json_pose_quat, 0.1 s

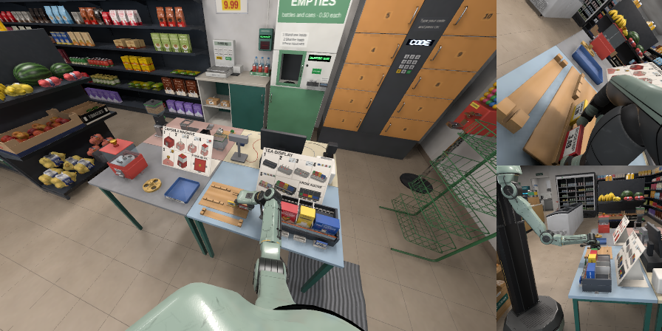R 411 523 38, 6 28 -96, -53 82 20, 30, tips 20 21 148, 20 89 150, 8 52 87, -13 49 77. Base. Head 51 43. Camera 82 65 896, 46 57 -68, 78 -63 0
{"arm": {"position": [0.411, 0.523, 0.038], "rotation": [0.070, -0.270, 0.952, 0.127], "gripper": 0.030, "thumb": [0.020, 0.021, 0.148], "index": [0.020, 0.089, 0.150], "middle": [0.008, 0.052, 0.087], "ring": [-0.013, 0.049, 0.077]}, "base": [0.000, 0.000, 0.000], "head": [0.894, 0.752]}

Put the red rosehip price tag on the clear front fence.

{"arm": {"position": [0.410, 0.520, 0.049], "gripper": 0.015, "thumb": [0.020, 0.031, 0.147], "index": [0.021, 0.080, 0.149], "middle": [0.008, 0.052, 0.083], "ring": [-0.013, 0.049, 0.074]}, "head": [0.893, 0.752]}
